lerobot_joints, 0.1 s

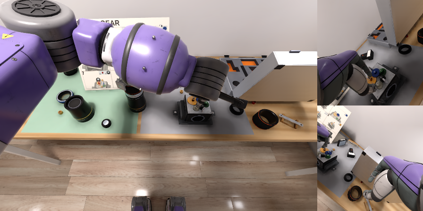R joints 114 116 -79 128 94 -64 5, 326 -423 280, 0 0 -100, 99 13 0, 14, tips 15 26 124, 15 66 126, 6 44 74, -10 40 66. L joints 109 5 -103 109 45 -76 90, 409 -146 138, 0 0 -100, -92 40 0, 12, tips 15 -29 124, 15 -66 126, 7 -45 70, -10 -40 65. Torso joints 468. Base. Head 0 57. Camera 139 0 522, 54 0 -84, 0 -100 0
{"right_j1.pos": 113.6, "right_j2.pos": 115.7, "right_j3.pos": -78.9, "right_j4.pos": 127.7, "right_j5.pos": 94.2, "right_j6.pos": -63.7, "right_j7.pos": 5.4, "right_grip.pos": 14, "right_thumb_x.pos": 14.7, "right_thumb_y.pos": 26.5, "right_thumb_z.pos": 124.3, "right_index_x.pos": 15.3, "right_index_y.pos": 66.5, "right_index_z.pos": 125.5, "right_middle_x.pos": 6.5, "right_middle_y.pos": 43.9, "right_middle_z.pos": 74.3, "right_ring_x.pos": -10.0, "right_ring_y.pos": 40.5, "right_ring_z.pos": 65.9, "left_j1.pos": 108.6, "left_j2.pos": 4.6, "left_j3.pos": -102.6, "left_j4.pos": 108.6, "left_j5.pos": 45.4, "left_j6.pos": -76.0, "left_j7.pos": 90.2, "left_grip.pos": 12, "left_thumb_x.pos": 15.1, "left_thumb_y.pos": -28.5, "left_thumb_z.pos": 124.1, "left_index_x.pos": 14.9, "left_index_y.pos": -66.0, "left_index_z.pos": 125.5, "left_middle_x.pos": 6.7, "left_middle_y.pos": -44.5, "left_middle_z.pos": 70.1, "left_ring_x.pos": -9.9, "left_ring_y.pos": -40.4, "left_ring_z.pos": 65.2, "t1.pos": 467.6, "forward.pos": 0.0, "left.pos": 0.0, "turn_left.pos": 0.0, "pan.pos": 0.0, "tilt.pos": 57.1}

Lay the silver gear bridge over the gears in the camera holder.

{"right_j1.pos": 111.2, "right_j2.pos": 117.4, "right_j3.pos": -85.5, "right_j4.pos": 124.6, "right_j5.pos": 84.5, "right_j6.pos": -56.8, "right_j7.pos": 13.2, "right_grip.pos": 14, "right_thumb_x.pos": 14.8, "right_thumb_y.pos": 26.4, "right_thumb_z.pos": 124.3, "right_index_x.pos": 14.4, "right_index_y.pos": 66.5, "right_index_z.pos": 124.8, "right_middle_x.pos": 6.4, "right_middle_y.pos": 43.4, "right_middle_z.pos": 73.9, "right_ring_x.pos": -10.0, "right_ring_y.pos": 40.6, "right_ring_z.pos": 65.4, "left_j1.pos": 108.8, "left_j2.pos": 4.6, "left_j3.pos": -102.4, "left_j4.pos": 108.6, "left_j5.pos": 45.6, "left_j6.pos": -76.1, "left_j7.pos": 90.1, "left_grip.pos": 12, "left_thumb_x.pos": 15.2, "left_thumb_y.pos": -27.8, "left_thumb_z.pos": 124.1, "left_index_x.pos": 14.8, "left_index_y.pos": -65.4, "left_index_z.pos": 125.5, "left_middle_x.pos": 5.7, "left_middle_y.pos": -44.1, "left_middle_z.pos": 71.7, "left_ring_x.pos": -9.9, "left_ring_y.pos": -40.4, "left_ring_z.pos": 65.4, "t1.pos": 466.6, "forward.pos": 0.0, "left.pos": 0.0, "turn_left.pos": 0.0, "pan.pos": 0.1, "tilt.pos": 57.1}
